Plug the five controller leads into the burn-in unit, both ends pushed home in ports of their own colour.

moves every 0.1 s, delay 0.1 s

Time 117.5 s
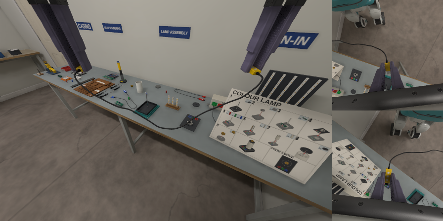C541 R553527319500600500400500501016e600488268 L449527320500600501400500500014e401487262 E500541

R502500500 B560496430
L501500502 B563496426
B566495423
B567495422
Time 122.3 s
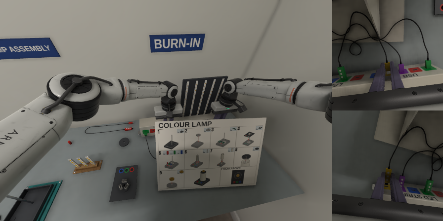C542 R574629359500600500402500482016e598535293 L504629348501600498401500483014e452536301 E500541

R500503500
R500501500
hold
L499500500
hold
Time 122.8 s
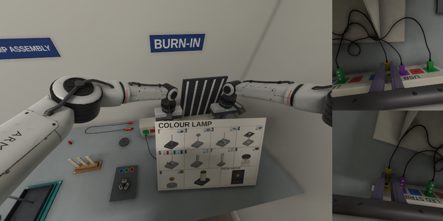C542 R574630359500600500402500482016e598536293 L504630348501600498402500483014e452537301 E500541

R499499502 L500500500499500500500
R498499505500500501500 L500499500
R498500506 L500499502
R499500506 L499500504
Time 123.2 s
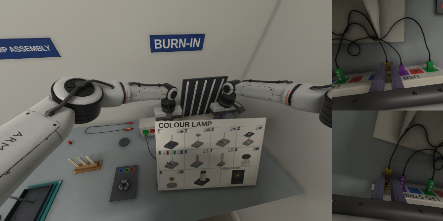C542 R574630360499600500402499482016e597537293 L503629349500600497402500483014e452537301 E500541

R499500507 L499500506
R499500508 L499500507
R499499509502500500500 L499500509502499500500
R498499511504500500500 L498500512
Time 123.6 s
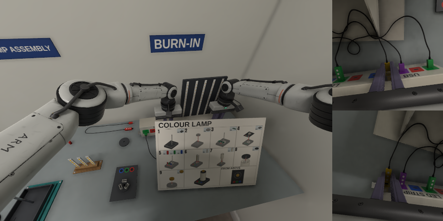C541 R573630363500600499402499482016e594538295 L503630351501600496402500482014e454539301 E500541

R498499513 L497500514504500501500
R498499514504500501500 L497500516505500501500
L496499519
R498499512 L496499522506499500500
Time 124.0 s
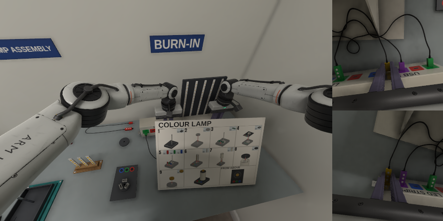C541 R573630365499600501402500482016e593539296 L503630352500600496401499483014e456541302 E500541

hold
hold
L495499524506500500500
L495499526507500500500
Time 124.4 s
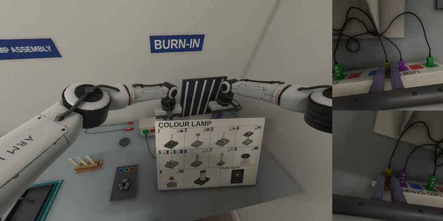C541 R573630365500600500402500482016e593539297 L503630353499600497402499483014e456541302 E500541

R498499512 L495499527
hold
hold
R499499507502500500500 L496499517506499500500
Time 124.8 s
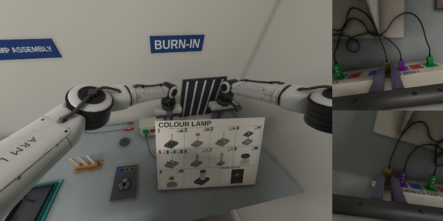C541 R573630365500600501402500482016e593539297 L503630353499600497401499483014e457542302 E500541

R500499503501500500500 L498499509503499499500
R500499500 L499499503502500499500
R500499498500500500500 L499499499501500499500
L499499499e499495500
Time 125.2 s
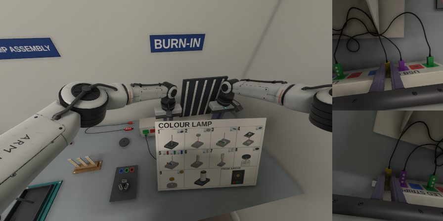C542 R573630363500600501402500483016e595538294 L503629352501600497402500483014e454540301 E500541

Le502496500
hold
hold
R500499498500500500516 L499499498500500501517
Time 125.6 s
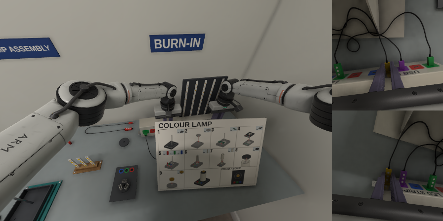C542 R573630363500600501402500482016e595538294 L503630352501600497402501483014e454539301 E500541

hold
hold
hold
R500500500 L500500501
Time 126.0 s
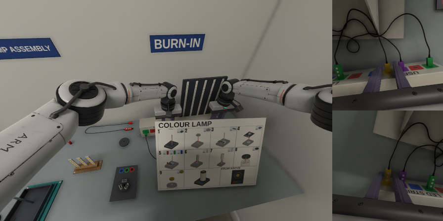C541 R573629363500600501402500482032e595538295 L503629351500600498402500483031e454539301 E500541

R500495500499500500500 L500495501
R500487499 L500488499
R498475497e504483497 L496475498501500500500e490478501
R497463494e508475494 L492464496502500501500e484468500
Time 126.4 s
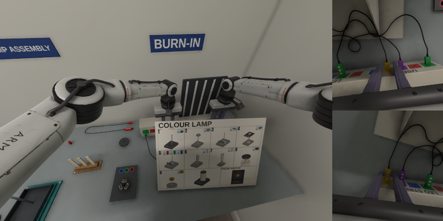C542 R573624362500600500402500482032e596534294 L502624351500600498402500483031e452534301 E500541

R494452488500501500500e511470491 L487453492e477462498
R490446483499502500500e512468488 L482447488500501500500e471461495
R487444477499502500500e513468485 L475445484500502500500e465460491
R484445472499503500500e513469483 L470448480500503500500e461462488
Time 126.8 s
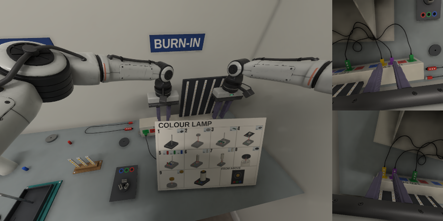C542 R569601355500600500401500485032e601520288 L495601346499600500401500484031e439516299 E500541

R481448467499504500500e512471481 L465451476499504500500e458466484
R479451464500504500500e510472481 L461454474499504500500e456470480
R477453461499505500500e508474481 L459456473499504500500e456474477
R477452461499505501500e505475483 L459456473499505500500e458478474
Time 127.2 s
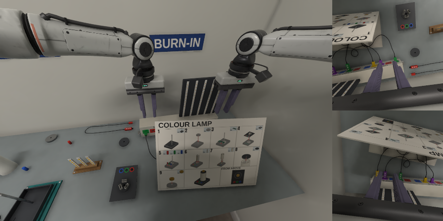C542 R560579340500600501400500491032e606508280 L478581336500600501401500490031e419503290 E500541

R477453461499505501500e502477483 L459457473499505501500e461482472
R478455462499505500500e499478485 L459458473499504501500e463486471
R481462468499504500500e497481488 L462461475498504501500e468489472
R485470475e496485491 L466465479498504500500
